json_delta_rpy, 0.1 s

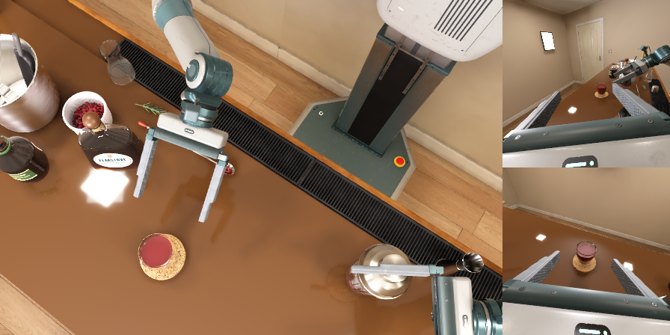R 724 -227 135, 84 21 -50, 24 -97 0, 128. L 707 163 239, 51 -85 -14, -85 -52 5, 128. Camera 810 15 961, -27 -18 -95, -57 82 1

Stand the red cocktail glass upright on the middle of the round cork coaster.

{"done": true}
